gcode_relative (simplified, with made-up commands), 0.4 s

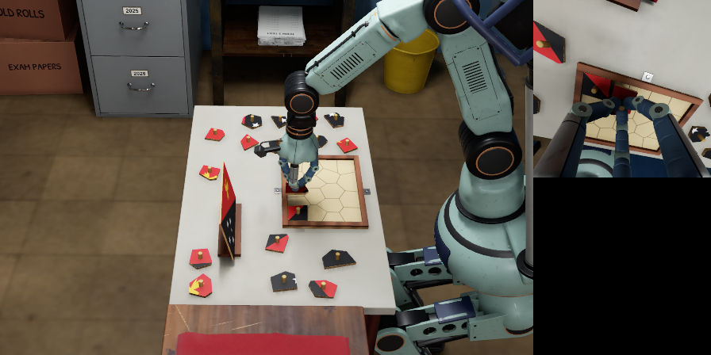R 405 -10 62, 0 -1 -100, -22 -98 1, 4, tips 0 -11 146, 8 5 146, -9 5 146. Base. Camera 486 1253 1178, -1 -75 -66, -100 0 1

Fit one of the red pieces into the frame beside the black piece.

G91 G1 X-6.2 Y3.4 Z-20.0 A0.4 B0.0 C3.3 S0.0
